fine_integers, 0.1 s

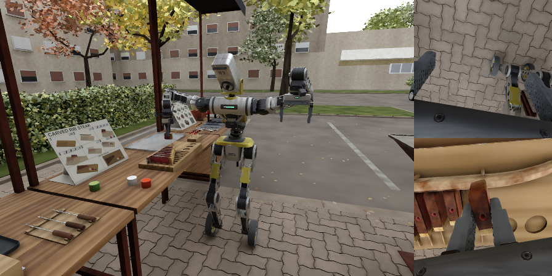R 272 -388 145, -1 -1 -100, -98 -22 1, 19. L 464 419 323, 0 0 -100, 0 -100 0, 110. Base. Camera 1593 404 518, -90 -35 -26, -35 94 -1
27153,-38813,14510,24469,-19527,-61,1900,46420,41890,32284,-31414,-23,-15,11000,0,0,0

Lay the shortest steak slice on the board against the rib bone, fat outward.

28670,-35614,11710,22988,-21318,45,1564,46439,41908,32230,-31418,-27,-6,11000,-5,1,-2
